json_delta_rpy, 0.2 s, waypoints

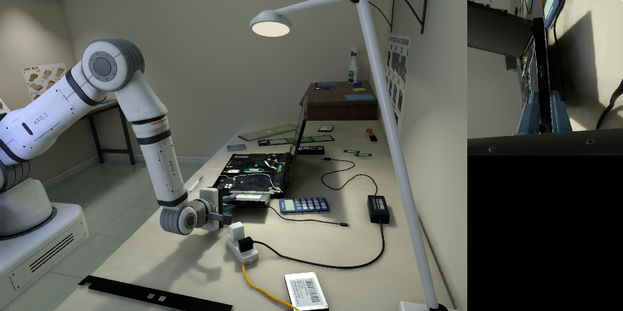R 343 -477 50, 92 -28 -29, -31 -3 -95, 12. Base. Camera -424 -766 505, 88 31 -35, 30 -95 -9

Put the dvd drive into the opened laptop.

{"arm": {"position": {"x": 1.3, "y": -0.3, "z": -2.4}, "rotation": {"roll": -0.5, "pitch": -1.0, "yaw": 0.5}, "grip": 0.06}}
